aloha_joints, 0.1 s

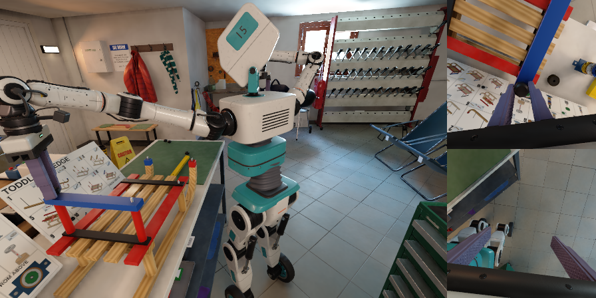R joints -2 131 33 110 -41 97 -143, 320 -301 366, 0 0 -100, 0 -100 0, 128. L joints 129 58 49 52 -102 -107 137, 38 772 302, 0 0 -100, -97 24 0, 29. Torso joints 389. Base. Camera -606 665 602, 74 -53 -40, -60 -80 -4
[2.253, 1.009, 0.853, 0.911, -1.780, -1.864, 2.393, 0.22, -0.042, 2.284, 0.573, 1.928, -0.723, 1.693, -2.496, 1.00, 0.389, 0.000, 0.000, 0.000]

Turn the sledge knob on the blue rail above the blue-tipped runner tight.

[2.284, 0.994, 0.875, 0.913, -1.826, -1.839, 2.301, 0.16, -0.041, 2.283, 0.572, 1.930, -0.724, 1.692, -2.496, 1.00, 0.389, 0.000, 0.000, 0.000]
